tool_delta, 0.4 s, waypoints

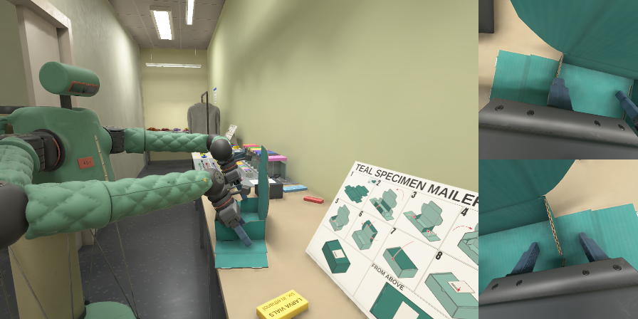R 20 384 788, 54 84 0, 2 -1 -100, 78. L 16 327 1014, 42 91 0, 2 0 -100, 0. Base. Camera 404, 0 17 99, 100 1 0

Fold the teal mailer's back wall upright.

R498501503500502501437 L499500503500500500501 B500500500
